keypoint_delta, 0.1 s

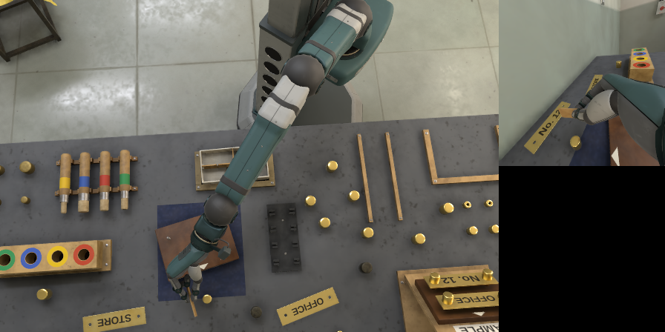R -134 1125 -12, 16 60 -78, -98 1 -19, 0, tips 16 39 124, 16 53 126, 6 43 68. Base. Camera 1207, 1 96 27, 100 -1 0

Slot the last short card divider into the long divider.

R506495531498502500498502500t501505498i501495498m500500500 B500500501
